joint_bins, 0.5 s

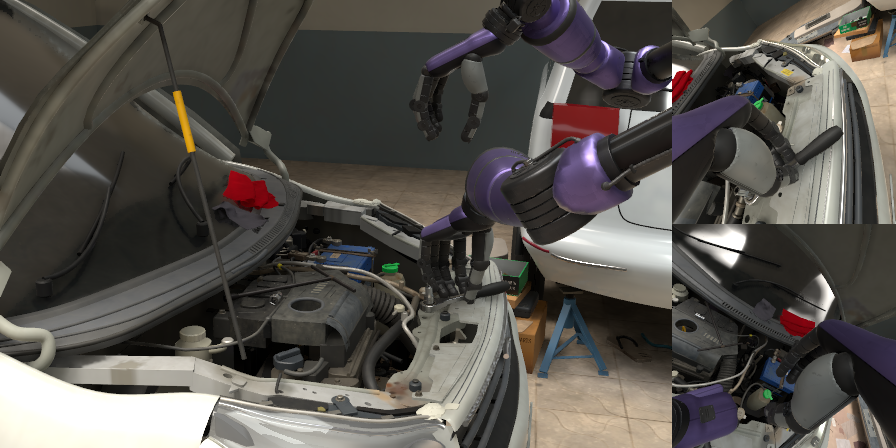R joints 42 56 -31 130 46 -98 55, 666 -422 392, 0 0 -100, 99 -14 0, 56, tips 27 41 218, 36 122 220, 7 123 220, -22 124 213, -48 128 191. L joints 56 -11 -90 67 34 -52 40, 607 -362 31, -3 -2 -100, -64 76 1, 9, tips 27 -64 218, 37 -100 219, 7 -99 219, -22 -96 213, -48 -97 191. Torso joints 636. Camera 442 1545 726, 23 -93 -27, -97 -24 1

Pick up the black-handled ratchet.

131 123 130 127 141 120 133 85 128 128 128 128 128 128 128 128 128 128 128 128 128 128 128 137 140 140 150 146 121 129 0 128 128 128 128 128 128 128 128 128 128 128 128 128 128 128 127
